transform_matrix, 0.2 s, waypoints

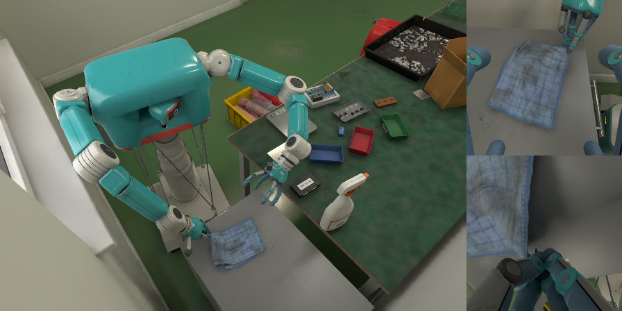R 516 -3 688, 7 47 -88, -93 -29 -23, 0, tips 0 -4 124, 6 0 128, 0 4 127, -7 0 128. L 522 218 833, 21 -80 -56, -57 -57 60, 113, tips 0 64 124, 63 0 123, 0 -63 124, -63 0 124. Camera 1002 -49 1756, -58 22 -79, 41 91 -5
right matrix: 0.363 -0.929 0.074 0.516 -0.836 -0.290 0.467 -0.003 -0.412 -0.231 -0.881 0.688; gripper: 0.000; thumb: 0.000 -0.004 0.124; index: 0.006 0.000 0.128; middle: 0.000 0.004 0.127; ring: -0.007 0.000 0.128
left matrix: 0.796 -0.569 0.206 0.522 -0.198 -0.567 -0.799 0.218 0.571 0.596 -0.564 0.833; gripper: 0.113; thumb: 0.000 0.064 0.124; index: 0.063 0.000 0.123; middle: 0.000 -0.063 0.124; ring: -0.063 0.000 0.124

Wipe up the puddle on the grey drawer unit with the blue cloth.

right matrix: 0.371 -0.926 0.072 0.519 -0.828 -0.295 0.478 0.007 -0.421 -0.237 -0.876 0.720; thumb: 0.000 0.027 0.098; index: -0.041 0.000 0.083; middle: 0.000 -0.043 0.083; ring: 0.040 0.000 0.082
left matrix: 0.796 -0.568 0.206 0.522 -0.198 -0.567 -0.799 0.218 0.571 0.596 -0.565 0.833; gripper: 0.099; thumb: 0.000 0.057 0.124; index: 0.052 0.000 0.123; middle: 0.000 -0.053 0.123; ring: -0.052 0.000 0.124
